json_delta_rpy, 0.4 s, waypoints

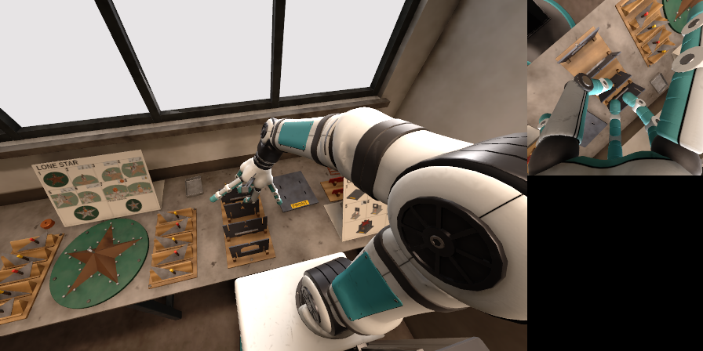R 401 139 307, 0 39 -92, 100 -1 0, 26, tips 0 -21 146, 113 -36 129, 12 17 147, -12 17 147, -113 -36 129. Base. Camera 16 169 851, 63 -15 -76, -23 -97 0

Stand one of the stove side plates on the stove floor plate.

{"arm": {"position": {"x": 0.7, "y": -0.1, "z": -92.1}, "rotation": {"roll": 0.0, "pitch": 0.0, "yaw": -0.2}, "thumb": {"thumb_x": 0.0, "thumb_y": -0.6, "thumb_z": 0.0}, "index": {"index_x": -0.2, "index_y": -0.2, "index_z": -0.7}, "middle": {"middle_x": -0.4, "middle_y": -0.2, "middle_z": -0.6}, "ring": {"ring_x": 0.5, "ring_y": -0.2, "ring_z": -0.6}, "little": {"little_x": 0.2, "little_y": -0.2, "little_z": -0.6}}, "base": {"forward": -0.1, "left": 0.0, "turn_left": 0.0}}
